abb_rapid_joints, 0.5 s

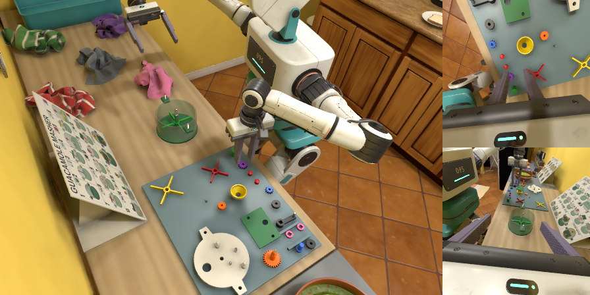R joints 124 57 -122 74 -7 89 -86, 464 -215 242, -16 89 -42, 98 17 0, 128. L joints 145 68 -123 121 -64 97 -42, 345 310 125, 0 -1 -100, 100 0 0, 36. Torso joints 292. Base. Camera 696 851 893, -29 -59 -75, -92 39 6
T_ROB_R: MoveAbsJ [124.0,56.8,-121.7,73.9,-7.5,89.0,-86.4], vmax, fine, tool0;
T_ROB_R: g_MoveTo 128.0;
T_ROB_L: MoveAbsJ [145.0,68.5,-122.9,120.8,-64.2,96.6,-41.7], vmax, fine, tool0;
T_ROB_L: g_MoveTo 36.4;
Set_torso [292.5];
Set_base [0.0,0.0,0.0];

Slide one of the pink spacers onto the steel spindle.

T_ROB_R: MoveAbsJ [124.0,56.8,-121.7,73.9,-7.6,89.0,-86.4], vmax, fine, tool0;
T_ROB_L: MoveAbsJ [147.1,91.5,-120.5,121.7,-76.2,113.2,-44.7], vmax, fine, tool0;
Set_base [-0.1,0.0,0.0];
